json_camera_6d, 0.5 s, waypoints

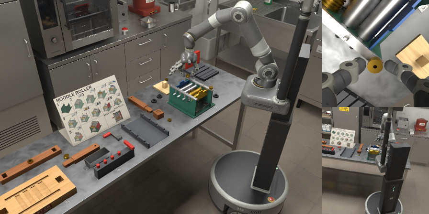R 189 -231 2166, -1 81 59, -100 -6 7, 30, tips 0 -28 176, 30 124 157, 0 26 178, -30 124 158. Base. Camera 2115, 1 -81 -59
{"arm": {"position": [0.189, -0.231, 2.166], "rotation": [-0.089, 0.588, -0.804, -0.996, -0.061, 0.066], "gripper": 0.030, "thumb": [0.000, -0.028, 0.176], "index": [0.030, 0.124, 0.157], "middle": [0.000, 0.026, 0.178], "ring": [-0.030, 0.124, 0.158]}, "base": [0.000, 0.000, 0.000]}

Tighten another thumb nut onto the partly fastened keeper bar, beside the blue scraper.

{"arm": {"position": [0.189, -0.231, 2.166], "rotation": [0.435, 0.535, -0.724, -0.900, 0.250, -0.357], "gripper": 0.006, "thumb": [0.000, -0.020, 0.174], "index": [0.030, 0.122, 0.160], "middle": [0.000, 0.015, 0.175], "ring": [-0.030, 0.122, 0.159]}, "base": [0.000, 0.000, -0.001]}
